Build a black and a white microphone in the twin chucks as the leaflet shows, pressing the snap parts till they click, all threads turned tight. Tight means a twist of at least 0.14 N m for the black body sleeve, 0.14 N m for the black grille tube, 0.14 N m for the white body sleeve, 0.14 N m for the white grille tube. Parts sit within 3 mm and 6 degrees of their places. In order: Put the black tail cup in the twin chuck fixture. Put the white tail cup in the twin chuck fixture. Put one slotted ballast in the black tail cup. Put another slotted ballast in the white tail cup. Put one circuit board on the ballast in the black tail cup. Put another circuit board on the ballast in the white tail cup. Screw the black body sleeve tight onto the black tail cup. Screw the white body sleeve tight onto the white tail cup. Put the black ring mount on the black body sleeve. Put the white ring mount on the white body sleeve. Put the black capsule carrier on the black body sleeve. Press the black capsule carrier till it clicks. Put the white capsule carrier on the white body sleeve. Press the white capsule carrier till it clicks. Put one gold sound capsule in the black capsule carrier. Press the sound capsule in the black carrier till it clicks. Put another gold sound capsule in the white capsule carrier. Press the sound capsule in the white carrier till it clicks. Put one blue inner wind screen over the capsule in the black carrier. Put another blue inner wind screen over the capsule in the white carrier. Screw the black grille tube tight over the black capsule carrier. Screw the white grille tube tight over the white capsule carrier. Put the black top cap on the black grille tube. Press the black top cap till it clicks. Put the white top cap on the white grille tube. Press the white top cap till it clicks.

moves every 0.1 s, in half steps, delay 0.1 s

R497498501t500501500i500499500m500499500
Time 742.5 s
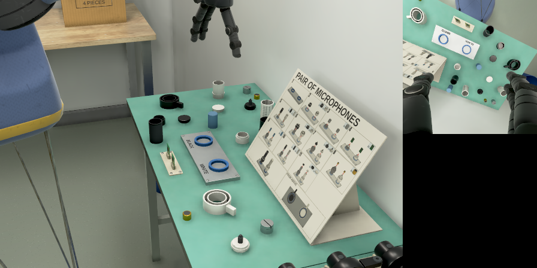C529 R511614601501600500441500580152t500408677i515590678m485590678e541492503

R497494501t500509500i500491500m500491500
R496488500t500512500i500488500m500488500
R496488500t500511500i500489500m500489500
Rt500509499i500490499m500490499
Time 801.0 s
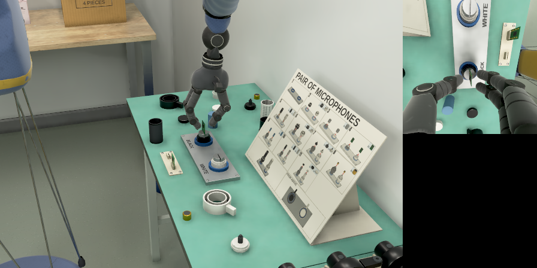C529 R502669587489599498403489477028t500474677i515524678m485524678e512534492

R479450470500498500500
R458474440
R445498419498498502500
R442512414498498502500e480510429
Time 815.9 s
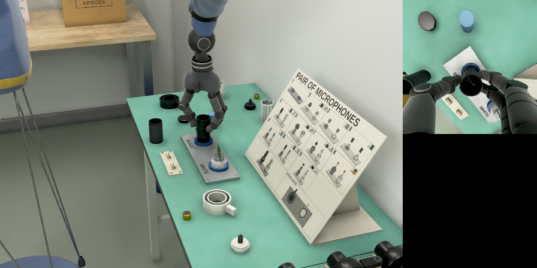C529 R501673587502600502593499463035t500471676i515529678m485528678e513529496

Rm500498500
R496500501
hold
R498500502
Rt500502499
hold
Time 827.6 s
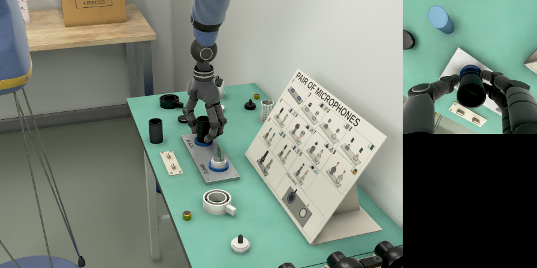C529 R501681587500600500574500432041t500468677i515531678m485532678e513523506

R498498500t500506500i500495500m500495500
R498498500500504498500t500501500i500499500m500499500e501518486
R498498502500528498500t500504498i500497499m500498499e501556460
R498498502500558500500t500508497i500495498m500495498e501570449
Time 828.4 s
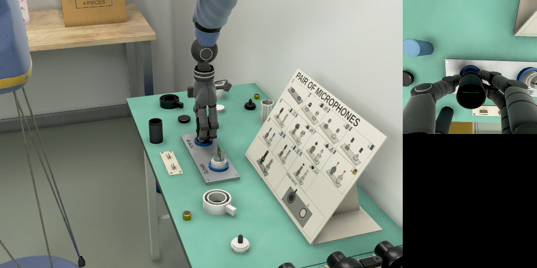C529 R502681587500600500506500400034t500472677i515528678m485528678e513538496

R500500500500596500500
R498500500498594500500e499522492
R498498500498596500500
R498500500498594500500
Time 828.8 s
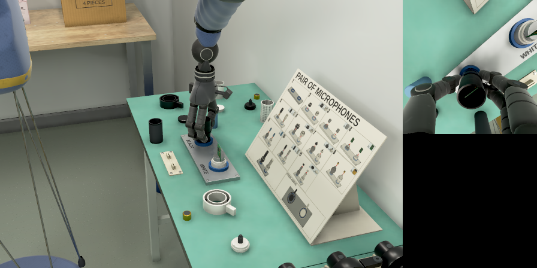C529 R502681587500600500438500422034t500472676i515528678m485528678e513543493

R498500498498594500500e498522489
R498498498498594500500
R498498498500594500500
R498500498500592500500e496520487
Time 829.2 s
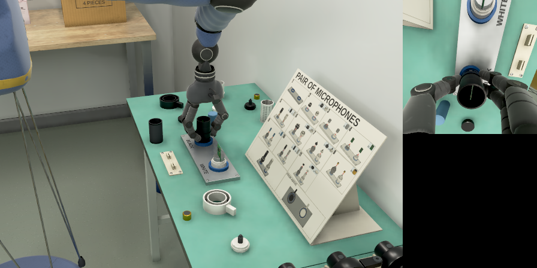C529 R502681587500600500402500482034t500472676i515528678m485528678e512548490

R496498499498590500500
R496498499498588500500e500504500
R496500499498590500500
R496498499500594500500e496516489
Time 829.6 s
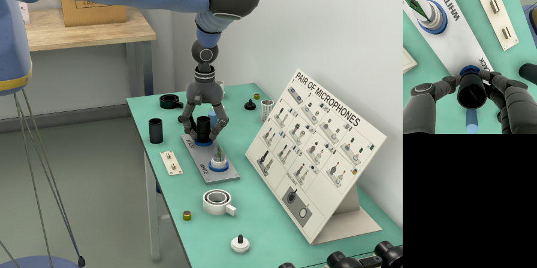C529 R502681586500600500413500549034t500472676i515528678m485529678e512550489

R496498499500592500500
R496500499500594500500
R496498501498596500500e497522491
R496498501498594500500
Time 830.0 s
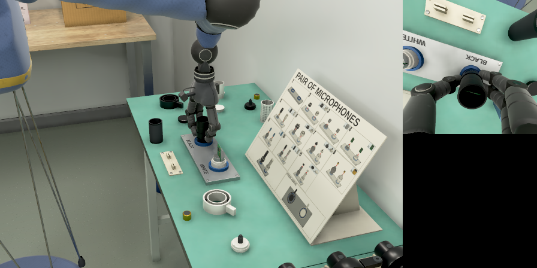C529 R502681586500600500466500594034t500472676i515528678m485529678e511554487

R496498501500594500500e496518489
R496498501500594500500
R496500501498594500500
R498498502498592500500e497518493
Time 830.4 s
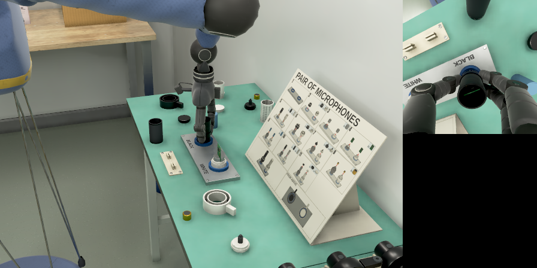C529 R501681586500600500536500593034t500472676i515529678m485529678e510558486

R498498502500590500500e498506498
R498500502500576500500e503484507
R498498502500560500500e503482507
R498498502500542500500
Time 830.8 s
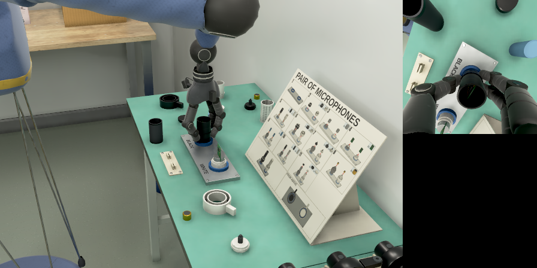C529 R501681587500600500581500559034t500472676i515528678m485529678e511557487

R498498500500526500500
R498498500500514500500
hold
hold
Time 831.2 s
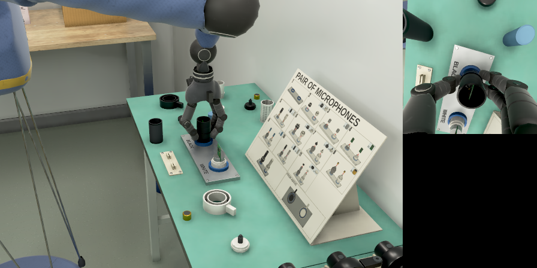C529 R501681587500600500588500547034t500472676i515528678m485529678e511557486

Rt500506499i500495499m500495499
Rt500502500i500498500m500498500
Rt500499500i500501500m500501500
Rt500498500i500502500m500502500
Rt500497500i500504500m500504500
Rm500503500
Rm500501500
Rt500498500i500500499
R498498502500492500500
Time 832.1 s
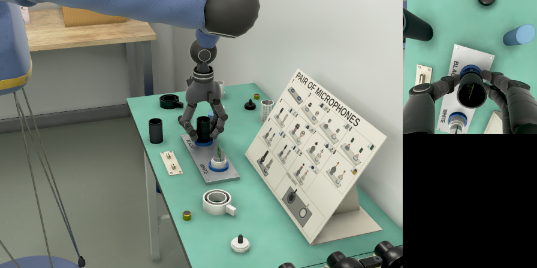C529 R501681586500600500588500548042t500468677i515533678m485532678e511557486

R500498502500458500500
R500496502500422500500i500500501e503482505
R498496502500406500500i500500501
R498496502500406498500e503480507
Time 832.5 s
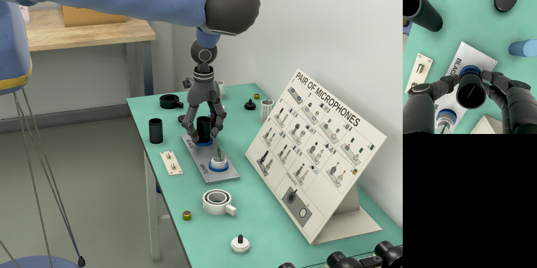C529 R501681587500600500562500578043t500467677i515532678m485532678e511554488

R500496500500404500500
R500494500500404500500
R498496502500404500500e503480507
R498496502502402500500
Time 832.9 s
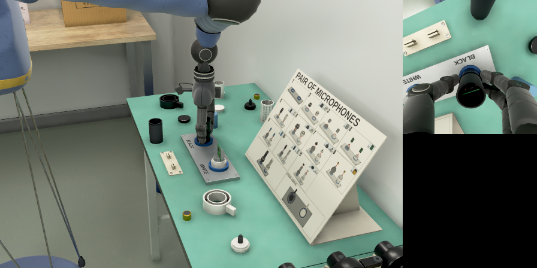C529 R501681586500600500494500600043t500467677i515532678m485532678e512550489

R500498502500404500500e503478507
R500498502500404500500
R499496504500404500500
R498498502502404500500e503480505
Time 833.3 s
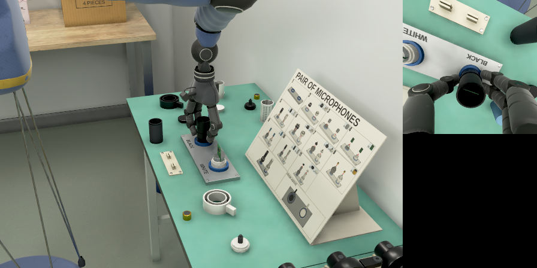C529 R502681587500600500429500570043t500467677i515532678m485532678e513546492

R498496502502404500500
R498496502500402498500
R498496502500404498500e502480513
R497496504500406500500
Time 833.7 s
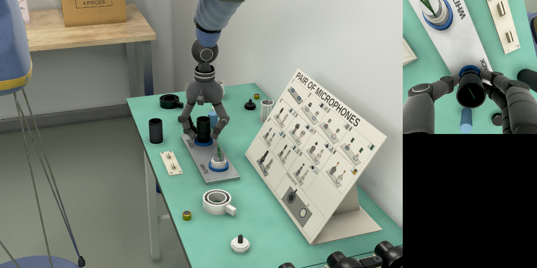C529 R502681587500600500400500504043t500467677i515532678m485532678e513540494

R497498504500404500500e502480513
R497498504502404500500
R498496502502404500500e500476510
R496498501500404500500
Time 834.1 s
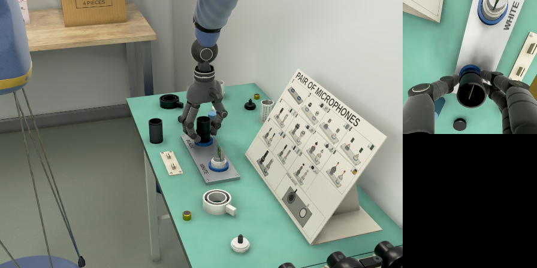C529 R502681587500600500423500436043t500467677i515532678m485532678e513535498

R496496501500404498500e501474518
R496496501502404500500
R496496501502404500500
R498498502500404500500e500476520
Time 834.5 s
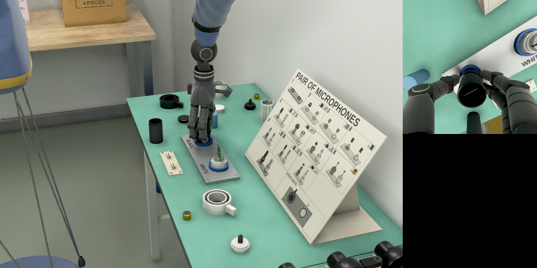C529 R502681587500600500486500401043t500467677i515532678m485532678e514530501

R498498502500402500500
R496498501502404500500
R494498499502404500500e498476514
R496496499500422498500
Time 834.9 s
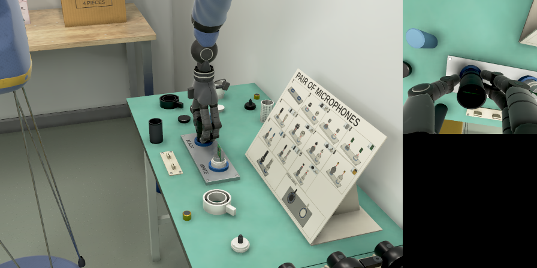C529 R501681587500600500556500417043t500467677i515532678m485532678e513523506

R498496500500460498500
R498496502500490500500
hold
hold
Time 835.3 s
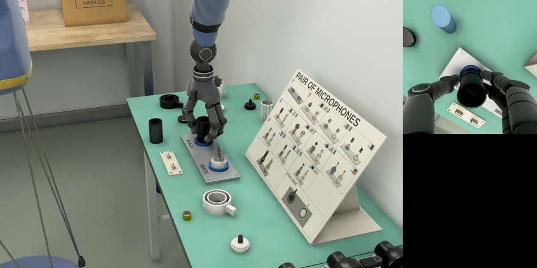C529 R501681587500600500576500435043t500467677i515532678m485532678e513522508

Rt500506500i500494500m500495500
R498498500e502516490
Rt500506500i500494500m500495500e502520480
Rt500501500i500498500m500499500
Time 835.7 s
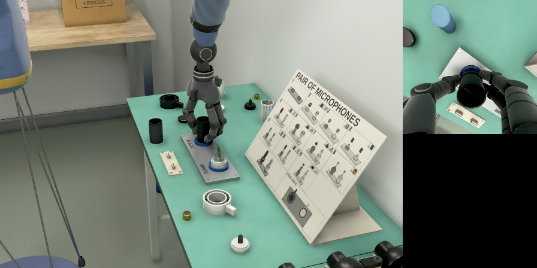C529 R501681587500600500576500435035t500471677i515529679m485529678e513524506

Rt500504498i500496498m500498499
Rt500507498i500494498m500495499
Rt500510497i500493498m500494498
Rt500509497
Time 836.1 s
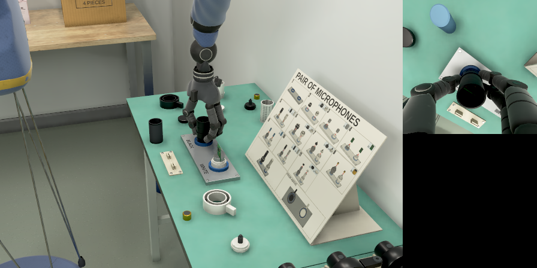C529 R501681587500600500576500435034t500472677i515528678m485529678e513524506

Ri500493498m500494498
hold
R498496502500514500500e501524482
R500496502500540500500e502546466
R500498500500566500500
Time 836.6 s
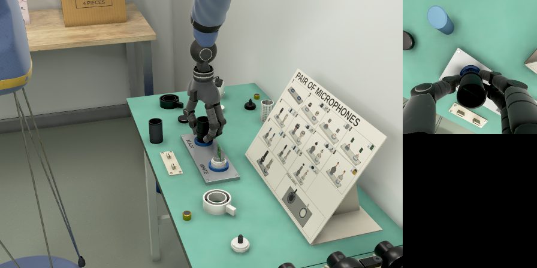C529 R501681587500600500566500425034t500472676i515528678m485529678e514529502

R500498500500584500500
R500498502498592500500
R500498502498594500500
R500498502498596500500e499526482
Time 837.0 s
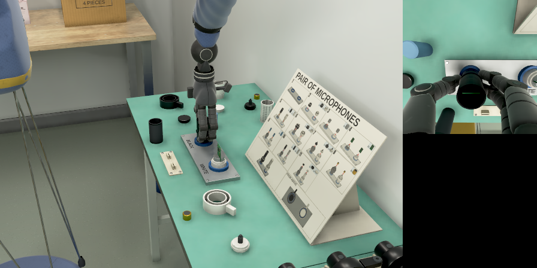C529 R502681587500600500505500400034t500472676i515528678m485528678e513535498

R500498500500596500500
R500498500500596500500
R500498500498596500500
R498498500498594500500e499522492
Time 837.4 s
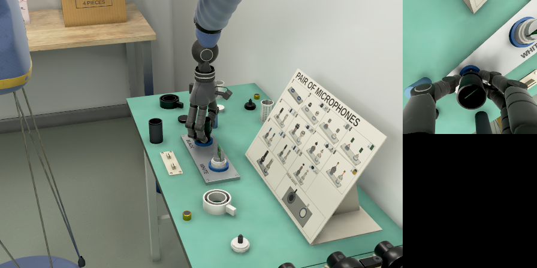C529 R502681587500600500437500422034t500472676i515528678m485529678e513542494

R498498500498596500500
R498498500498596500500
R498498498500594500500e496522487
R498498500500594500500
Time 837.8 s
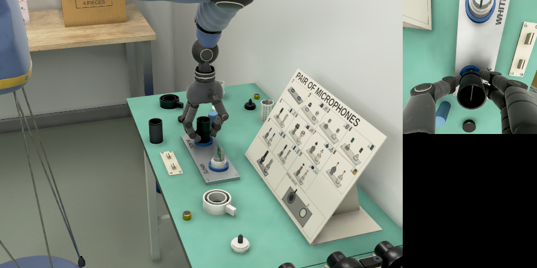C529 R502681587500600500401500483034t500472676i515528678m485529678e513546491

R496498499498596500500
R496498499498594500500e497524485
R496498499500594500500
R496498499500594500500e496518487
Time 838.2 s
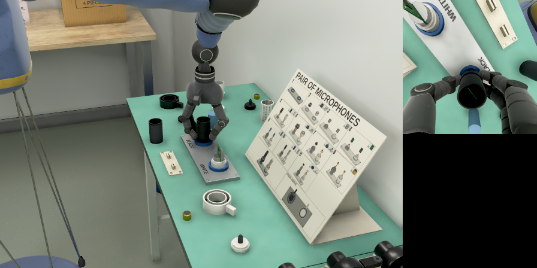C529 R502682586500600500415500553034t500472676i515528678m485529678e512551489

R496498499498594500500
R496498501498596500500
R496498501500596500500e496520489
R496498501500594500500
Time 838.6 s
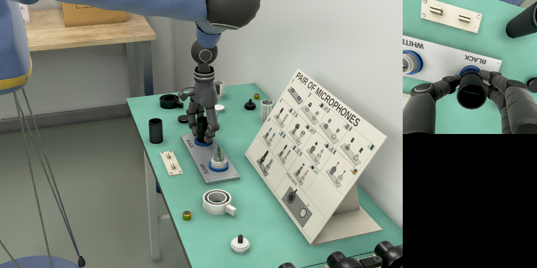C529 R502682586500600500472500596034t500472676i515528678m485529678e511554487

R496498501500594500500
R498498502500596500500e495522493
R498498502498596500500
R498498502498592500500
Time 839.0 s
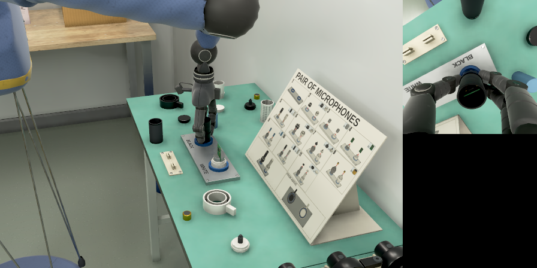C529 R501682586500600500542500591034t500472676i515528678m485529678e510559486

R498498502500584500500e498502498
R498498502500570500500e504476503
R498498502500552500500
R498498502500536500500
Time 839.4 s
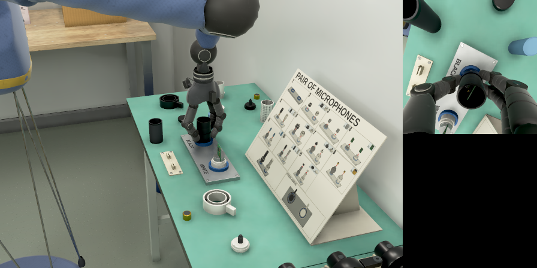C529 R501682587500600500582500557034t500472676i515528678m485528677e511557486

R498498502500522500500
hold
hold
Rt500507498i500494499m500495499
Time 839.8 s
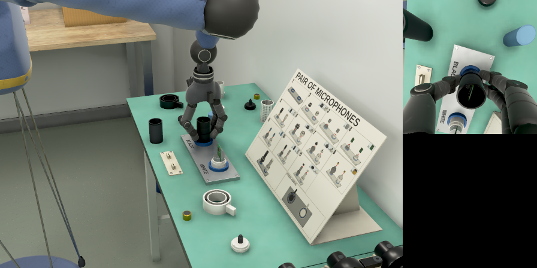C529 R501682587500600500588500548035t500471677i515528678m485529678e510558486

Rt500503500i500498500m500498500
Rt500499500i500501500m500501500
Rt500498500i500502500m500502500
Rt500497500i500503500m500503500
hold
Rm500501500
Rt500499500i500501500
R498496500500496500500t500499500
R498496500500464500500t500499500e502488502
